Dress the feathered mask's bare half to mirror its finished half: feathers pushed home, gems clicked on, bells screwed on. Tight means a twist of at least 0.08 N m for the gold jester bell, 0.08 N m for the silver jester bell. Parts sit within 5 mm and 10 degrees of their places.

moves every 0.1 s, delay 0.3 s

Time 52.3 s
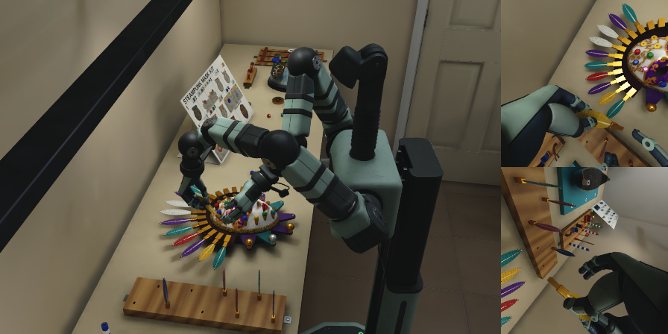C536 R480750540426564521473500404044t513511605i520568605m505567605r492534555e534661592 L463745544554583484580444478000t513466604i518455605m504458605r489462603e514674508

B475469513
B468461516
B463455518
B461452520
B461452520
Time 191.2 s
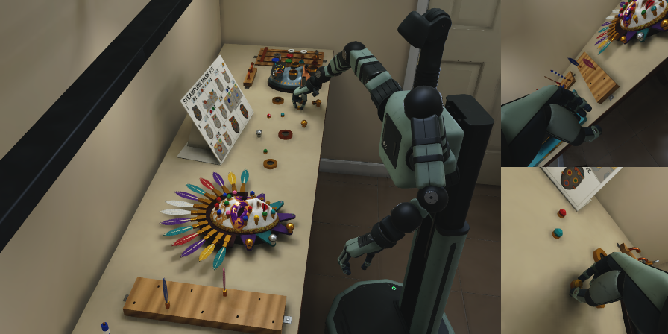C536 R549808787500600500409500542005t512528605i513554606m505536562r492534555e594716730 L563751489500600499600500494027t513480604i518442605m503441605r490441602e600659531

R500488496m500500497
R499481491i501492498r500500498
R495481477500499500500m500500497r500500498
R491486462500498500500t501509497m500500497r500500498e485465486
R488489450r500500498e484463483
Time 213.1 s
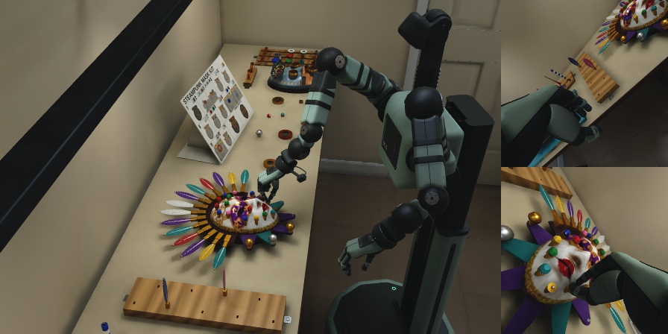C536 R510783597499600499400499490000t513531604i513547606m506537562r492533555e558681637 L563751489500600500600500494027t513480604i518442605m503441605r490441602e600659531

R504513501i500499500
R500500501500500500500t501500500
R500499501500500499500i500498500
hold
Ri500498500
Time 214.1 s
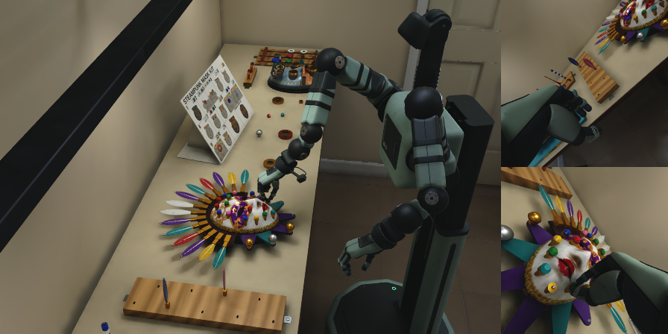C536 R510783597499600499400499490000t512530605i513548606m506537563r492533555e558681637 L563751489500600500600500494027t513480604i518442605m503441605r490441602e600659531

R501485505500500500500t501488500i499513499
R501481512500501500500t500489500i500511500
R503487528500503500500
R504497544500504500500t499497500i500502501
R503504557500505500500
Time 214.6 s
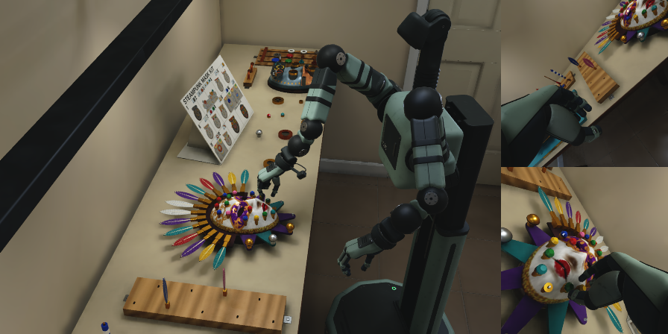C536 R510779598500600499401500490013t513522605i512558605m506537563r492533555e559679638 L563751488500600500600500494027t513480604i518442605m503441605r490441602e600659531

R502506564500506500500
R503507565500506500500
R504507565500505500500
R505507564501505500500
R505506565501506500500e507505551
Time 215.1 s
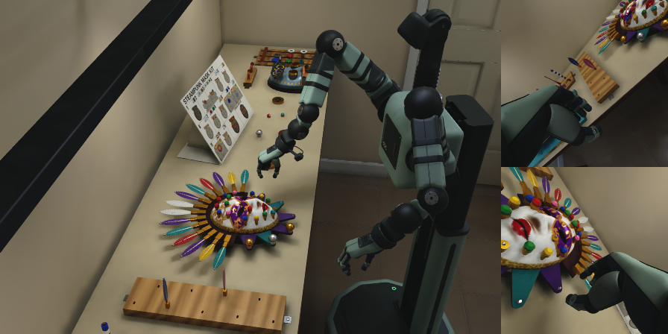C536 R510779624500600499400500498020t512517605i513562606m506537563r492533555e560674654 L563751489500600500600500494027t513480604i518442605m503441605r490441602e600659531

R504506565500506500500
R504507565500506500500
R504507565500506500500
R504506564500505500500
R504506564501505500500
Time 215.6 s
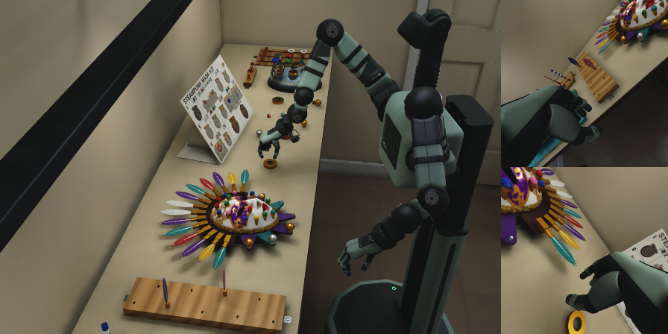C536 R511783658500600500400500509020t512517605i513562606m506537563r492533555e563675681 L563751489500600500600500494027t513480604i518442605m503441605r490441602e600659531

R504506564501506500500
R504506564500506500500
R504506564500505500500e522515528
R504506564501505500500e519515523
R504506563501506500500e515515518
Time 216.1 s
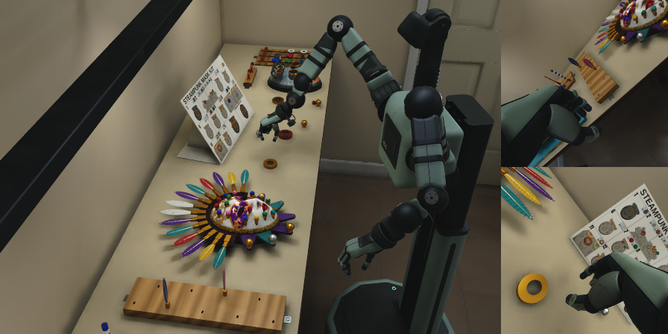C536 R512786693500600500402500519020t512517605i513562606m506537563r492533555e574681705 L563751489500600500600500494027t513480604i518442605m503441605r490441602e600659531

R504506563500506500500
R504506563500506500500e501511508
R504506563501506500500e496512506
R504506563501505500500e498518509
R504506563501505500500e501525512
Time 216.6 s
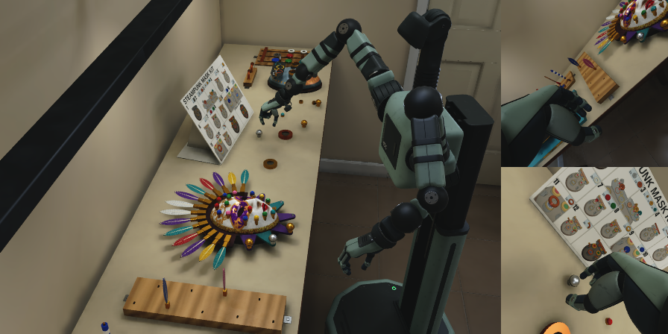C536 R513790727500600499404501529020t512517605i513562606m506537563r492533555e584689717 L563751489500600500600500494027t513480604i518442605m503441605r490441602e600659531

R505506561501505500500
R504506554500505500500
R503507545500504500500
R502510528501503500500
R502513513
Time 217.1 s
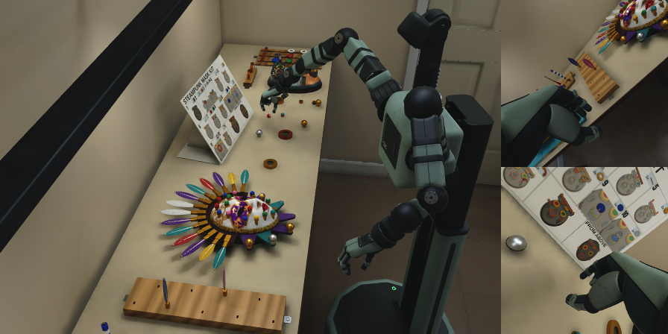C536 R514794760501600500408501538020t512517605i513562606m506537563r492533555e584700722 L563751489500600500600500494027t513480604i518442605m503441605r490441602e600659531

R501508503501501501500
R501502500
hold
hold
hold
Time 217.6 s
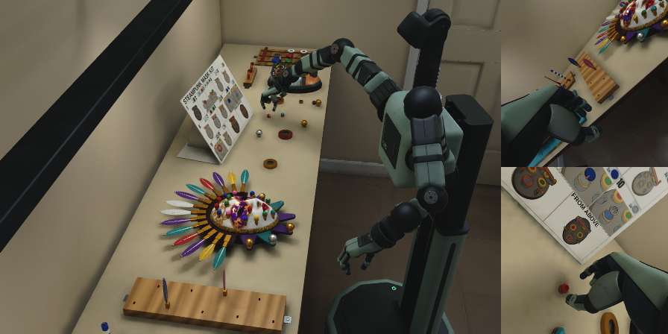C536 R514800771501600500409501542020t512517605i513562606m506537563r492533555e582711724 L563751489500600499600500494027t513480604i518442605m503441605r490441602e600659531

hold
R501498498
R502498497
hold
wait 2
R500508499t500505500i500496500
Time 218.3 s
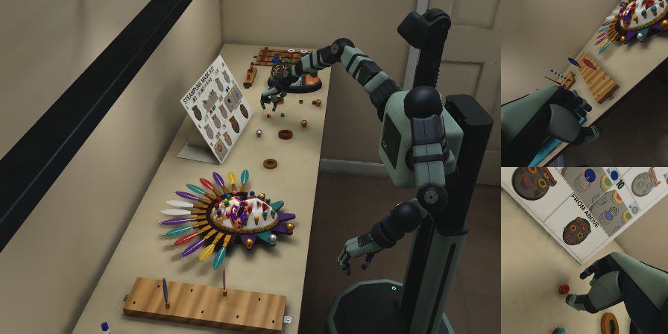C536 R514800771501600500409501542020t512517605i513562606m506537563r492533555e582710724 L563751489500600499600500494027t513480604i518442605m503441605r490441602e600659531

R500517499499500501500t500507500i500494500
R501519500t500507500i500494500
R501515500t500506500i500493500
R501508499t500505500i500493500
Rt500505500i501493500
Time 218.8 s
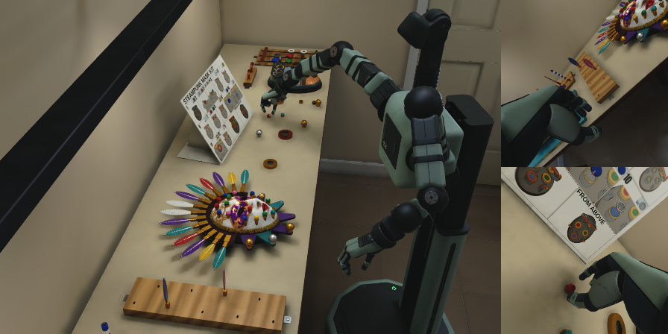C536 R514804770500600500409500542013t512521605i513558606m506537563r492533555e581713725 L563751489500600499600500494027t513480604i518442605m503441605r490441602e600659531

Rt500506500i501493500
Rt501504498i501495498m500500499
Rt501508497i501491497m500500497r500501498
Rt501508497r500500497
R501497499t501511497i502491497m500500497
